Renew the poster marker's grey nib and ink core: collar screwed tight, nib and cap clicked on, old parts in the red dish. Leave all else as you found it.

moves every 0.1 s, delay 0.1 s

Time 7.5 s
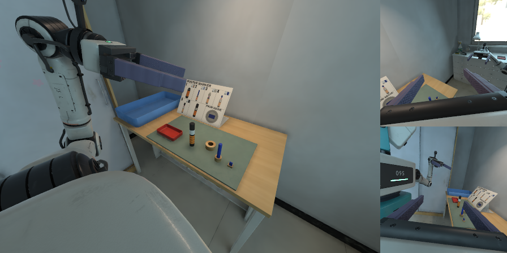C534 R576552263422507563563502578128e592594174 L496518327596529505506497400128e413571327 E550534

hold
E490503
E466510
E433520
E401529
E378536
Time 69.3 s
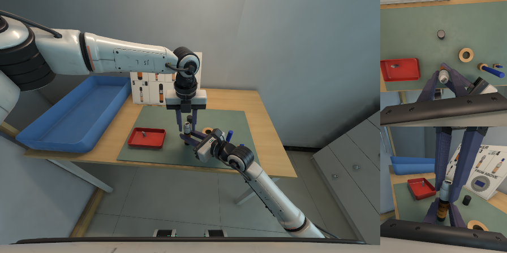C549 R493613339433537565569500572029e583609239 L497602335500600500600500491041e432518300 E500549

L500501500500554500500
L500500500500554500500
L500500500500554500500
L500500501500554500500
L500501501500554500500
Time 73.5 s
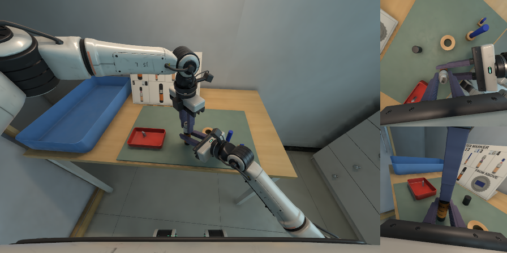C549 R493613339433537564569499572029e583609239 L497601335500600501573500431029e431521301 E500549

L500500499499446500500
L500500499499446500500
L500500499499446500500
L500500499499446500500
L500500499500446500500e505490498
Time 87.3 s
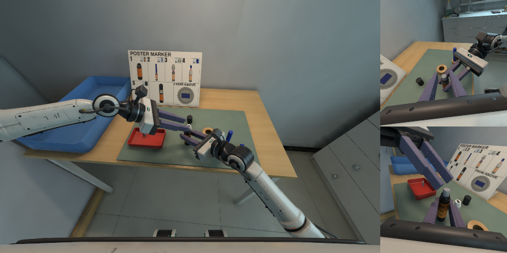C549 R493613339433537565569500572029e583609239 L496595335579556523528500404036e382546276 E500549

L505507501500500500500
L502503501500500500464
hold
hold
hold
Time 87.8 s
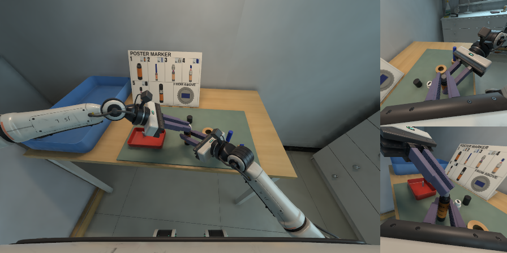C549 R493613339433537565569500572029e583609239 L499598336580556523528500404016e384548278 E500549

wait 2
L500495500
L500488500
L500476501
L500465501e498481501
L500458500
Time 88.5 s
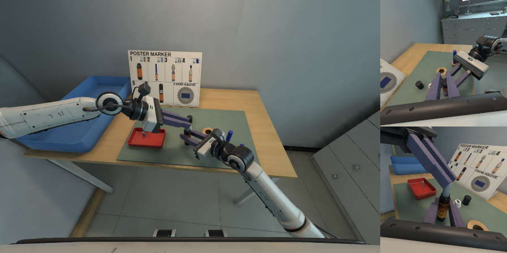C549 R493613339433537565569500572029e583609239 L498591336580556523528500404016e384546278 E500549

L500456500
L500456501
L498459501500500502500
L492473503498500507500
L484490504496501513500
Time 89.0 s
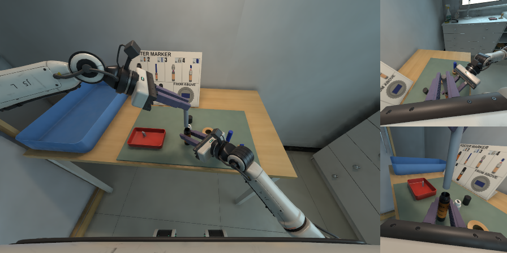C549 R493613339433537565569500572029e583609239 L497568336578558523528500404016e383535278 E500549

L475508506495501519500
L467522508494501525500
L463529509493500529500e521477515
L461530509492500530500e524478516
L461529508492501530500e529481518
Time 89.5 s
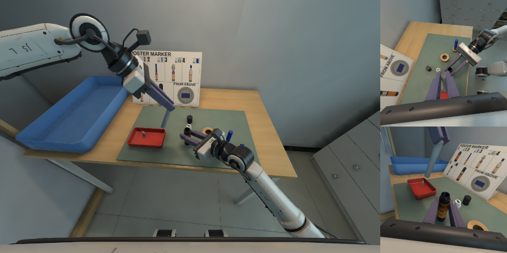C549 R493613339433537565569500572029e583609239 L481576339547587514527501404016e389524283 E500549

L462530507493501530500
L467533506493501530500
L473536504493500530500
L481541502493501530500
L488544500493501530500
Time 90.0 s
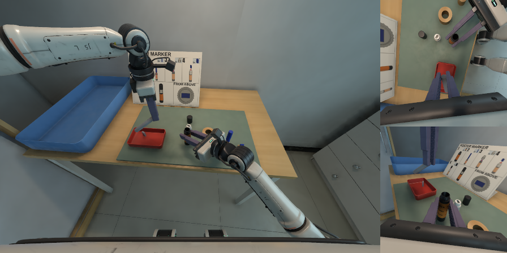C549 R493613339433537565569500572029e583609239 L464593342494600499525500403016e408518294 E500549

L492543499493501528500
L494538498494501525500
L495528499496501518500
L497517499498501511500
L499508500499501505500
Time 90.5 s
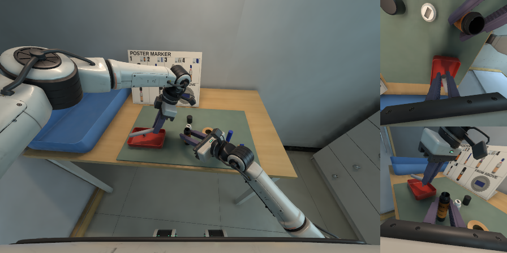C549 R493613339433537565569500572029e583609239 L460612341452587488524500403016e437529303 E500549

hold
hold
hold
L500505500
L500510500
L499516501
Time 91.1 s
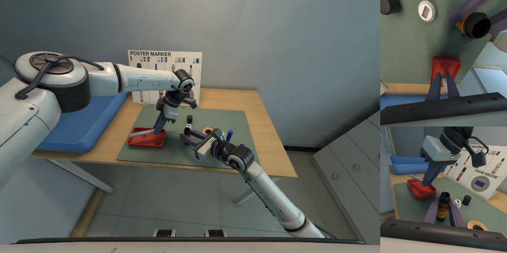C549 R493613339433537565569500572029e583609239 L460614341450586488524500403016e440531303 E500549

R500503499 L499519501501500500500
R500502499 L500519500
L501515500
R500501499 L500509500
R500501500499500500525 L500504500500500500512
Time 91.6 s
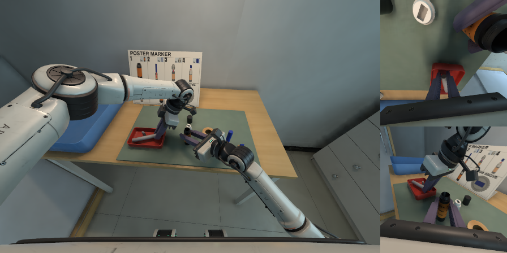C549 R493613339433537565569500572029e583609239 L459623341450586488524500403016e442537303 E500549

hold
hold
hold
hold
hold
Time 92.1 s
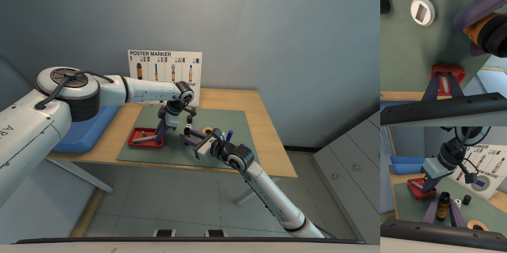C549 R493613339433538564569500572044e583609239 L459624341450586488524500403028e442537303 E500549

hold
hold
hold
R502498497 L500494500
R505495494 L500486500
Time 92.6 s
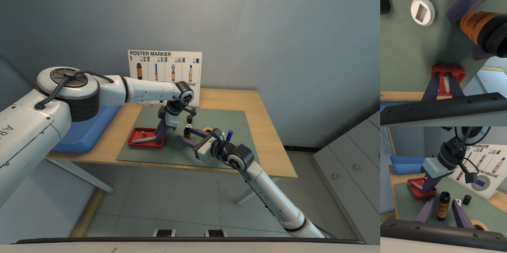C549 R493613339433538564569500572054e583609239 L459624341450586488524500403028e442537303 E500549

R510491490 L501476500501499497500
R514488487 L502469499502499494509
R516484485500499499500 L504468498504498488500
R515481485 L507471498507497482518
R511477489498497498500 L509474497509497478500e448475487
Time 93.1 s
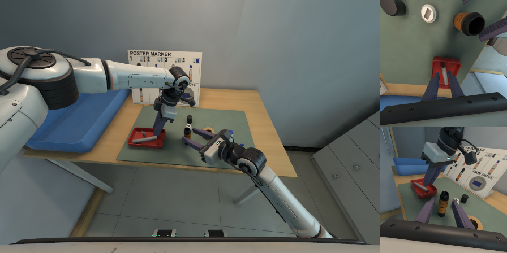C549 R499608333433538564569500572054e589607235 L460611341459591491525502403028e432527302 E500549

R506474492497495496500 L511475496510497475527
R503469496497494495500 L512475497510496473500
R501469497496493494500 L512476497510496473534
R505473498496493494500 L513479497510496473500
R513480499496494495497 L514484496510496473516
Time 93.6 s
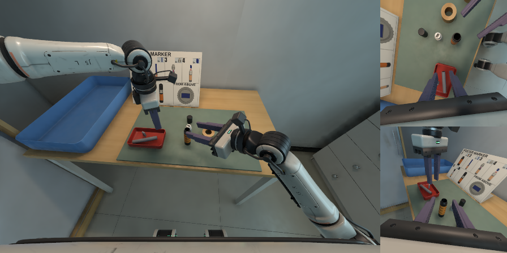C549 R502593329431546556562499578054e595602247 L466597339504599509533507406047e402520291 E500549

R522490499497495497500 L515495493510496473500
R529498500498496497494 L517506491510497474500
R533503500498497497500 L518514490510497474500
R535505500498497498500 L519517489510496473500
R536506500498497498500 L518518488510496473500
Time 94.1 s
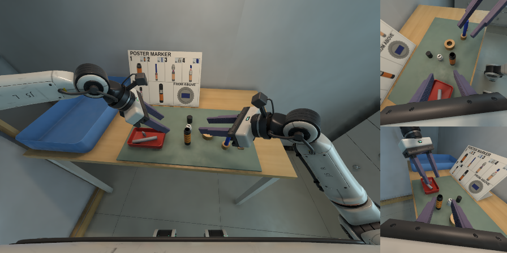C549 R515588328430554547555499583048e606593252 L475596336549582530543507410063e380531274 E500549

R536505500498497498495 L517517488511496474500
R534505500498497498500 L515515489510497477500
R531505500499497497500 L513512490508498480500
R530505500499498497500 L510509492506499485500
R528505500498498498500 L506507494504499490500
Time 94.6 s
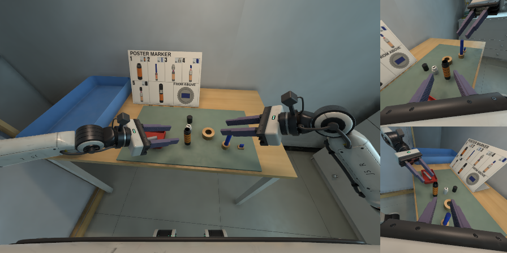C549 R534591328430558541550499587043e617586244 L484604330576547546551502414063e372549261 E500549

R521504500 L503504498502499495500
R513503500499499499497
R507502500
hold
hold
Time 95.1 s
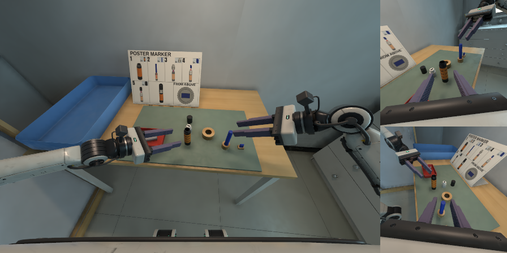C549 R544592328430560538548500588043e621582240 L485606328579538548552500415063e372557257 E500549

hold
hold
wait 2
R498502501 L503502502
R496505502500500500497 L508504504500500499494
R494509504 L514507509
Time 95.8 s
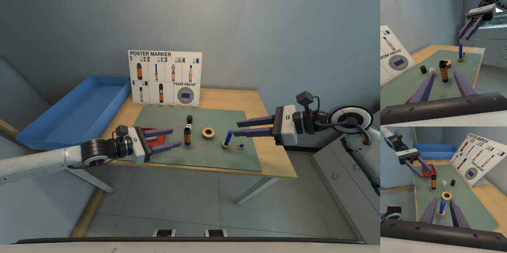C549 R543593328430560538548500588040e621582241 L486606329579538548552500415063e373557257 E500549

R492512505 L520509513500500500489
R492513505 L524511515
R493511504 L525512515500500500487e520518519
R495507503 L520510512
L514507509
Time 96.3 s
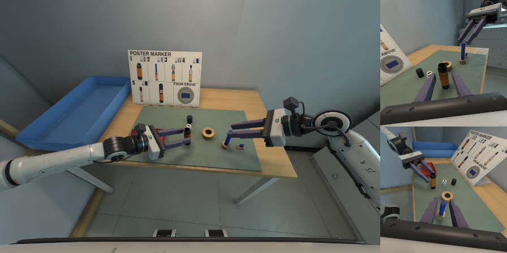C549 R540599331430560538548500588037e618585242 L497611335580537548552500414050e381567265 E500549

L508504505
R500500500
L500500501
hold
L500500500
R500500500500500500463 L500500500500500500460
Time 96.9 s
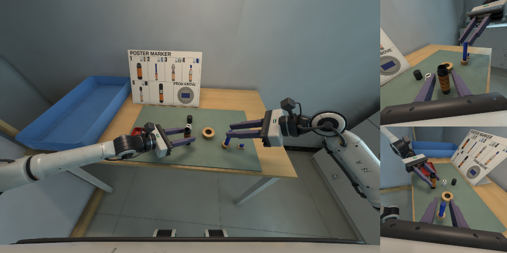C549 R539599331430560538548500588037e618586242 L501613338579537548552500414050e385569268 E500549

L500500500500500500460
L500500500500500500460
hold
L500500500500500500464
hold
hold
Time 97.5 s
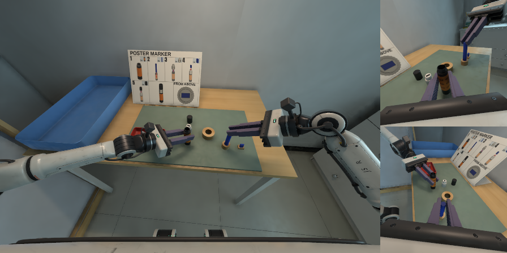C549 R539599331430560538548500588016e618586242 L501613338579537548552500414029e385569268 E500549

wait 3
R500495500 L500501500
R500487500
R500476500 L500502500
R498466501e501492515 L500503500
R493460501e498491523 L500504500
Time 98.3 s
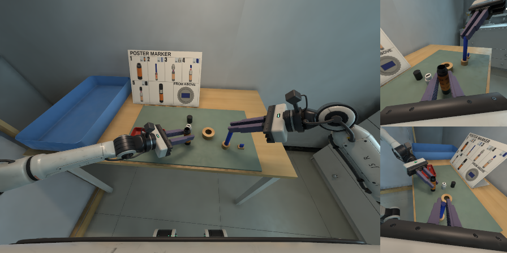C549 R539592331430560539548500588016e619584245 L501613338579537548552500414029e385570268 E500549

R486459502
R477462503
R469466505
R462475506
R457483506
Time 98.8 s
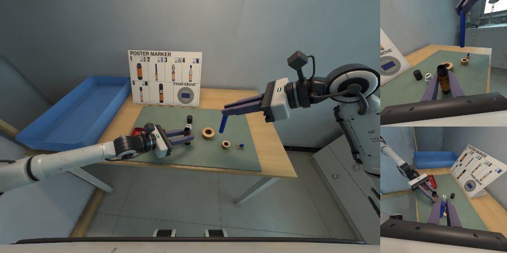C549 R527571333430561539548500588016e615579262 L501613338580537548552500414029e385570268 E500549

R453492506
R452498507e466504529
R454502507e465505524
R458505506
R468507504
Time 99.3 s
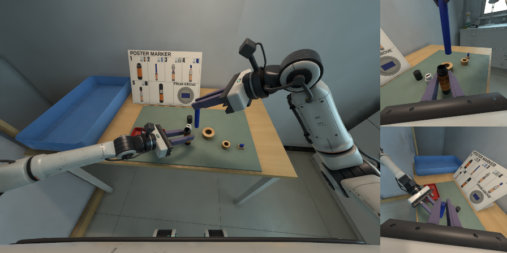C549 R502569336430561538548500588016e598578279 L501613338580537548552500414029e385570268 E500549

R480508503
R491507502
R498505501
R500503500
hold
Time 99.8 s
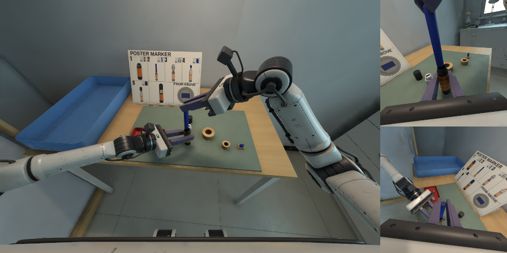C549 R494572337430560539548500588016e591580282 L501613338580537548552500414029e385570268 E500549

hold
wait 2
R501502501
R501503500
R501505500
R501506500
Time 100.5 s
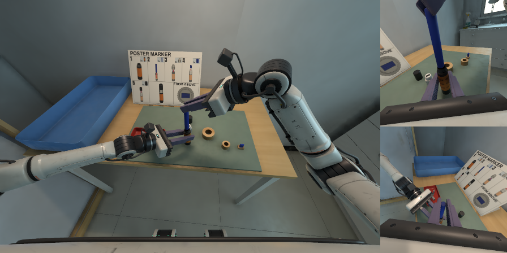C549 R494573336430560539548500588016e591581281 L501613338580537548552500414029e385570268 E500549

R501506500
R501505500
R500503501
hold
hold
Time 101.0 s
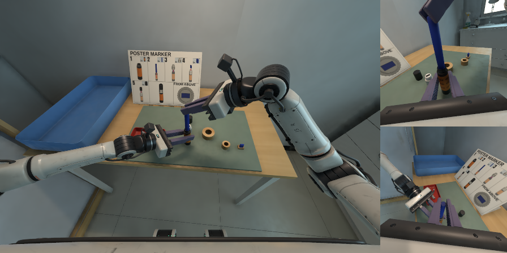C549 R495576337430560538548500588016e592582280 L501613338580537548552500414029e385570268 E500549

hold
R500506500
R500513500
R501522500
R501530500
R500535500
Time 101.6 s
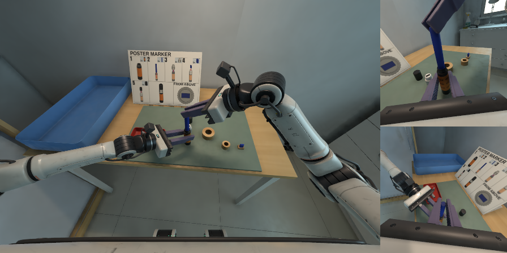C549 R495581336430560538548500588016e593584277 L501613338580537548552500414029e385570268 E500549

R500535501
R500529500
R500521500
R500512500
R500506501500500500522
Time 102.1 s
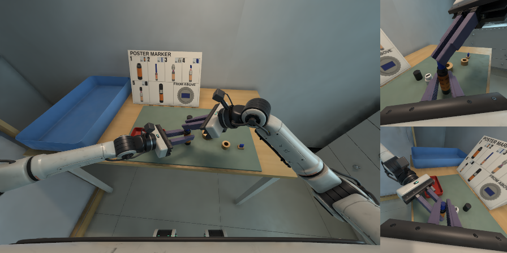C549 R495597336430560538548500588016e595590269 L501613338580537548552500414029e385570268 E500549

hold
hold
hold
hold
R500500500
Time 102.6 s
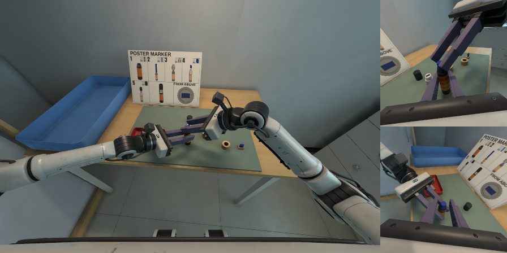C549 R495599337430560539548500588038e595591268 L501613338580537548552500414029e385570268 E500549

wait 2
R500495500
R500490501500500499500
R501484503498501497500
R501482506495503495504
R502488512491506490500
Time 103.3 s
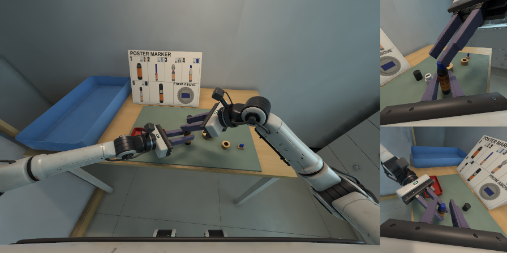C549 R495594337431562538549500587038e594589272 L501613338580537548552500414029e385570268 E500549

R503496517487508486507
R504501521484510482500
R505505522483512480504
R506506521483512480500
R506509519483512481500
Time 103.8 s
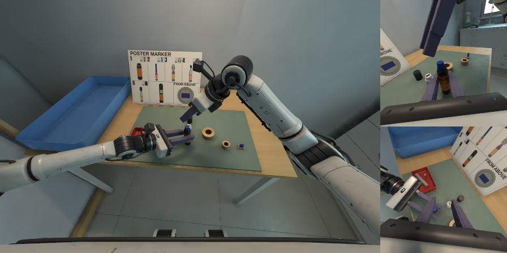C549 R497592346457586529563505578049e579573291 L501613338580537548552500414029e385570268 E500549

R504518515484511482500
R502528511486510483500
R500536506489508486500e461490504
R499539503491506488500e465496499
R499532501494505492500
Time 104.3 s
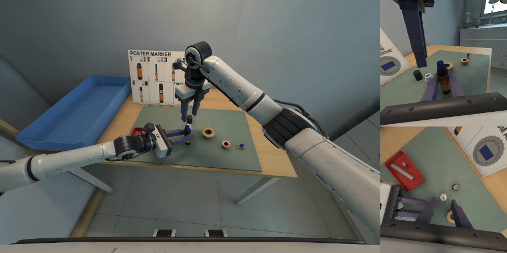C549 R498604353492599506578502563049e556559300 L501613338580537548552500414029e385570268 E500549

R499520501497503496500
R500510501499501498500
hold
hold
hold
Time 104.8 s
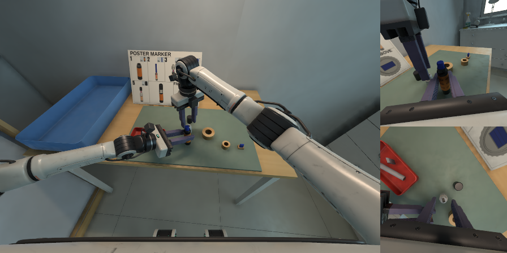C549 R498613353501600500581500559049e548558299 L501613338580537548552500414029e385570268 E500549

hold
R500504500
R500509500
R500516500
R500521500500500501497
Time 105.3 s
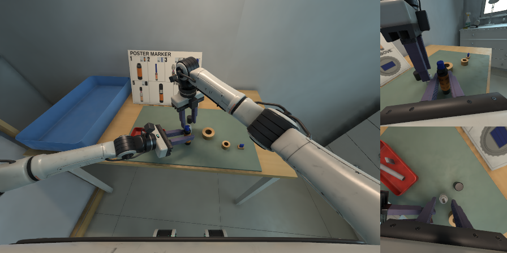C549 R498615353501600500581500559049e548559299 L501613338580537548552500414029e385570268 E500549

R499522500
R500518501
R500512500
R500506500
hold
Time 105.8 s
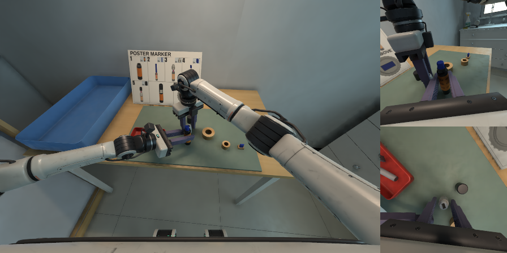C549 R498624353500600500581500559046e548563298 L501613338580537548552500414029e385570268 E500549

hold
R500500501500500500460
R500500501500500500460
R500500500500500500470
hold
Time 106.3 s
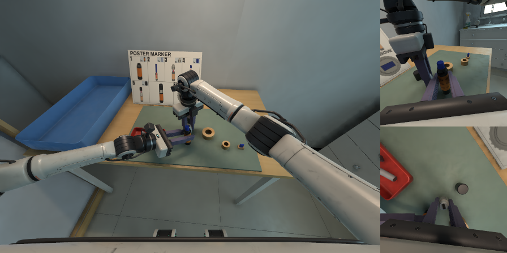C549 R498625353500600500581500559029e548563297 L501613338580537548552500414029e385570268 E500549

hold
hold
R500494500
R500485501
R500472501
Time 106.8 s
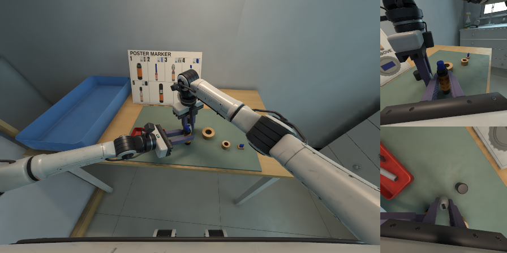C549 R498623353500600500581500559029e549563298 L501613338580537548552500414029e385570268 E500549

R500461500
R500454498
R500451496499499500500
R499454491499497500500
R498461485500496500500e511477506
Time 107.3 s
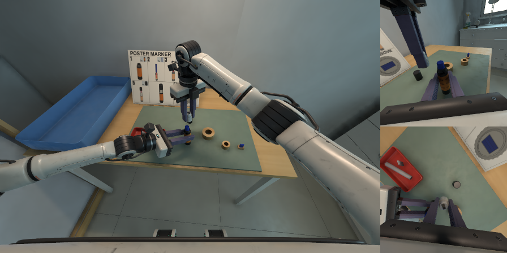C549 R498600352499600500580500560029e550553301 L501613338580537548552500414029e385570268 E500549

R498474475500495499500e518482505
R498487468499495499500e520489503
R498502469498495500500e518499501
R498511477498496500500e514501500
R499517487499497500500e511500500
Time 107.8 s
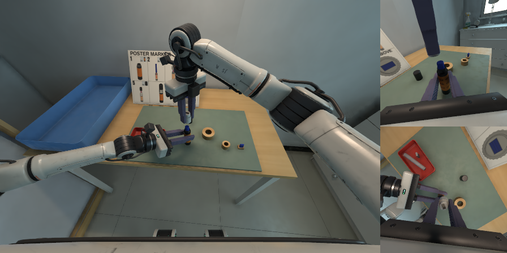C549 R497592338500600501574499567029e559547303 L501613338580537548552500414029e385570268 E500549

R499517496499498500500e507498500
R499513499e505497500
R500508500500499501500e504496501
R500504501
R500502501
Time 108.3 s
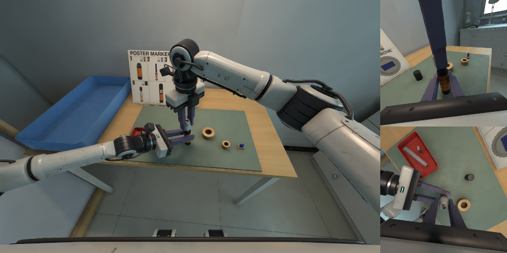C549 R497598336500600500572500569029e562545303 L501613338580537548552500414029e385570268 E500549

hold
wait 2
R500501500
R501502499
R501504499
R500506500
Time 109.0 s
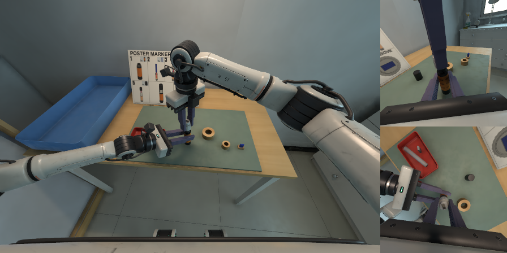C549 R497599336500600500572500569029e563546303 L501613338580537548552500414029e385570268 E500549

R500507500
R500506500
hold
hold
R500503500500522500500
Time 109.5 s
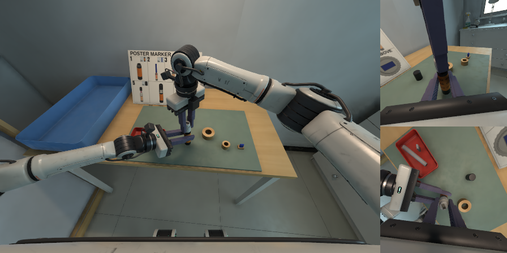C549 R497601336500600500572500569029e563547303 L501613338580537548552500414029e385570268 E500549

R500503500500544500500
R500503500500551500500
R500503501499552500500e500499500
R500503500499553500500
R500503500500553500500
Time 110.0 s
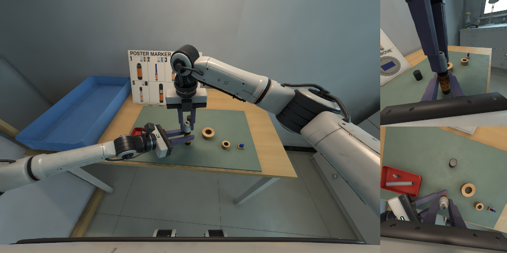C549 R497601336500600500600500497029e563547303 L501613338580537548552500414029e385570268 E500549

R500503500500552500500
R500503500499552500500
R500503500499553501500e501497501
R500503500500553501500
R500503500500553501500
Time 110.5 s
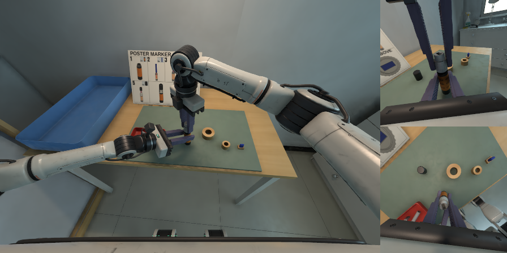C549 R497601336500600500553500415029e563548303 L501613338579537548552500414029e385570268 E500549

R499503500499549500500
R499503501499531500500
R500503500500511501500
R500503500
hold
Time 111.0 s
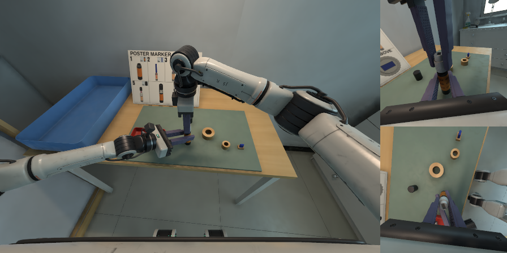C549 R497601336500600500499500400029e562549302 L501613338579537548552501414029e385570268 E500549

R500500501500500500500
hold
hold
hold
R500501500500500500512
hold
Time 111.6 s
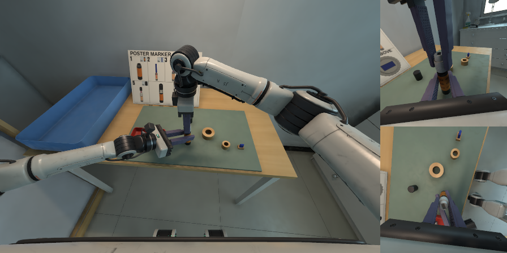C549 R497601336500600500499500400029e562549302 L501613338580537548552500414029e385570268 E500549

hold
hold
R500500501500499500500
R500500501500482501500
R499501500500461501500
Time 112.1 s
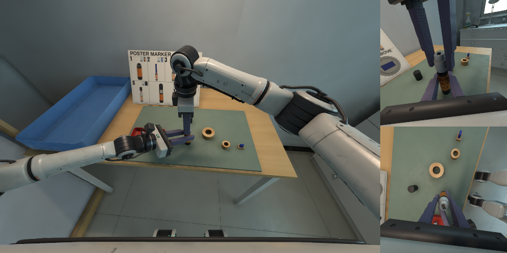C549 R497601336500600500503500400041e562549302 L501613338580537548552500414029e385570268 E500549

R499501500500450500500
R499501500500447500500
R500500500500447500500
R501499500500447500500
R500499501500447500500
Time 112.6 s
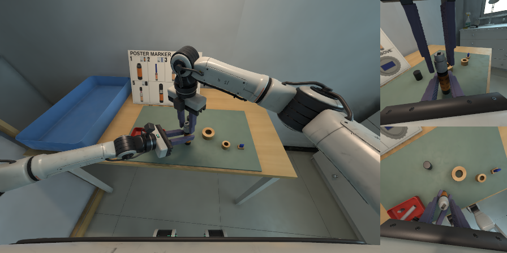C549 R497602335500600500583500444041e563546303 L501613338580537548552500414029e385570268 E500549

R500500501500447500500
R500500500500447500500
R500500500500447500500
R500500500500447500500
R500501501500447500500
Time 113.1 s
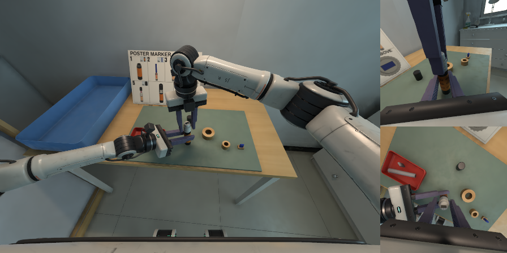C549 R497601335500600500592500540041e564543303 L501613338580537548552500414029e385570268 E500549

R500500501500447501500
R500500500500447500500
R500500500500447500500
R500500500500447500500
R500500501500447500500
